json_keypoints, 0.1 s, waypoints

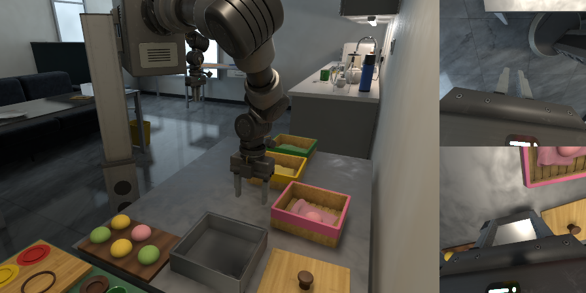R 203 -496 124, 0 0 -100, 60 -80 0, 69. L 329 330 222, -1 0 -100, -90 -44 1, 16. Base. Camera -142 -1082 548, 36 85 -38, 92 -40 -1
{"right": {"points": [202.2, -495.4, 244.1, 176.3, -460.0, 124.0, 229.2, -531.1, 124.3]}, "left": {"points": [329.5, 330.2, 341.7, 312.3, 322.0, 221.8, 345.1, 337.9, 221.6]}, "base": [0.0, 0.0, 0.000]}

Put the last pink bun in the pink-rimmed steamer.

{"right": {"points": [148.2, -480.9, 243.2, 122.8, -444.0, 123.3, 173.6, -516.6, 123.0]}, "left": {"points": [329.7, 330.1, 341.7, 312.5, 321.9, 221.8, 345.2, 337.8, 221.5]}}
